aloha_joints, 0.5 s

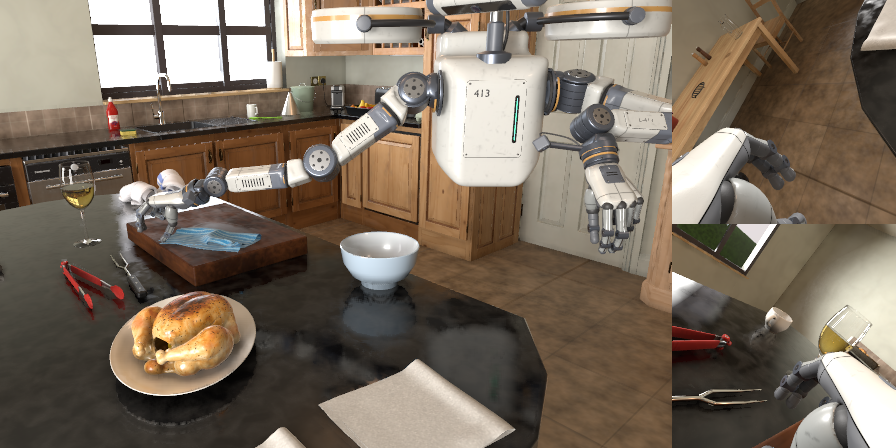R joints 21 48 94 37 -35 -22 14, 125 -834 79, -3 -43 -90, -9 -90 43, 45, tips 15 17 125, 23 77 125, 6 76 125, -10 40 66, -21 39 59. L joints 70 51 -77 128 43 -92 79, 422 143 171, -3 4 -100, -99 -12 2, 30, tips 15 -24 124, 24 -70 125, 6 -70 125, -10 -40 66, -21 -39 60. Torso joints 718. Camera 1382 -249 511, -95 -9 -31, -9 100 -2
[1.225, 0.885, -1.352, 2.230, 0.742, -1.599, 1.379, 0.32, 0.015, -0.024, 0.124, 0.024, -0.070, 0.125, 0.006, -0.070, 0.125, -0.010, -0.040, 0.066, -0.021, -0.039, 0.060, 0.361, 0.835, 1.632, 0.644, -0.608, -0.387, 0.242, 0.47, 0.015, 0.017, 0.125, 0.023, 0.077, 0.125, 0.006, 0.076, 0.125, -0.010, 0.040, 0.066, -0.021, 0.039, 0.059, 0.718]

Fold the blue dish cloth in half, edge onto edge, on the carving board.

[1.226, 0.882, -1.352, 2.230, 0.742, -1.602, 1.379, 0.32, 0.015, -0.024, 0.124, 0.024, -0.070, 0.125, 0.006, -0.070, 0.125, -0.010, -0.040, 0.066, -0.021, -0.039, 0.059, 0.349, 0.873, 1.650, 0.564, -0.656, -0.349, 0.285, 0.48, 0.014, 0.015, 0.125, 0.023, 0.077, 0.125, 0.006, 0.076, 0.125, -0.010, 0.040, 0.066, -0.021, 0.040, 0.059, 0.718]
